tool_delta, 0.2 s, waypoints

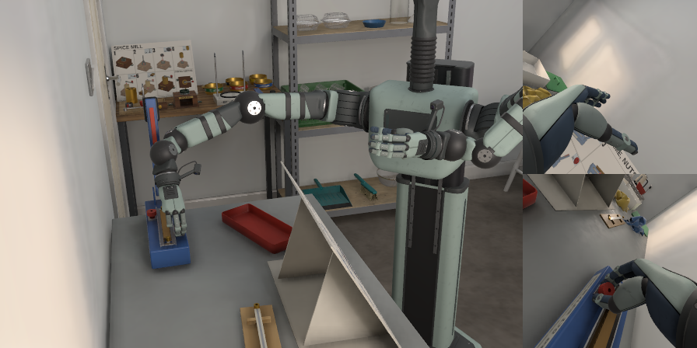R -232 685 1341, 1 100 0, 25 0 -97, 15, tips 17 21 104, 19 48 103, 5 49 103, -9 36 47. L 224 399 1193, -97 -17 19, 17 10 98, 81, tips 13 10 103, 18 -89 104, 3 -89 105, -11 -90 102. Base. Camera 755, -1 37 93, 100 4 0

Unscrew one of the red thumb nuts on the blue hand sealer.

R497503499500500485486t497517495i500502500m500502500r500499501 L500499499500500500500 B500500500
